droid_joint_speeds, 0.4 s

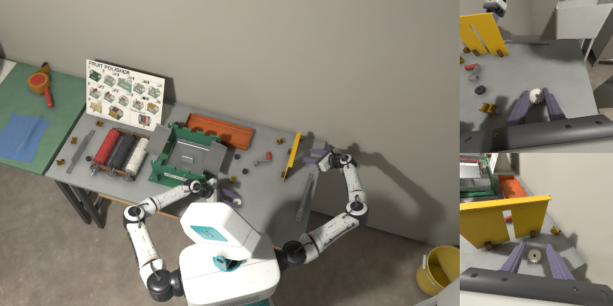R joints 96 74 -119 61 -25 45 -77, 587 -531 63, 65 39 -65, 52 -86 0, 54. L joints 81 17 -103 81 -51 39 -64, 441 -137 18, -16 -75 -64, -98 21 0, 38. Torso joints 351. Base. Camera -365 122 1832, 50 -14 -85, -23 -97 2

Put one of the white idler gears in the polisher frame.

[0.00, 0.00, 0.00, 0.00, 0.00, 0.00, 0.00, 0.58, 0.29, 0.11, 0.02, 0.23, -0.08, 0.06, 0.11, 0.78, 0.000, 0.000, 0.000, 0.000]
